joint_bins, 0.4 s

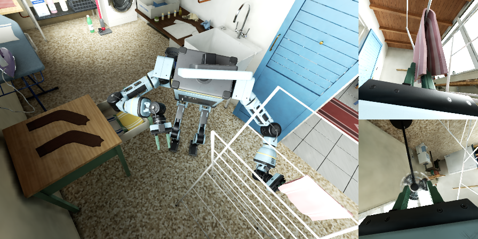R joints 95 50 -54 137 35 -72 54, 540 -134 968, 82 38 -43, -42 91 0, 44. L joints 71 56 -66 68 -77 -88 -54, 591 582 881, 53 43 73, 74 -66 -15, 16. Torso joints 309. Base. Camera 960 -61 1806, -59 -3 -81, -18 98 10

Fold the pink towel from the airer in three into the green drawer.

128 128 128 128 128 128 128 103 127 130 128 130 129 129 127 15 128 128 128 128
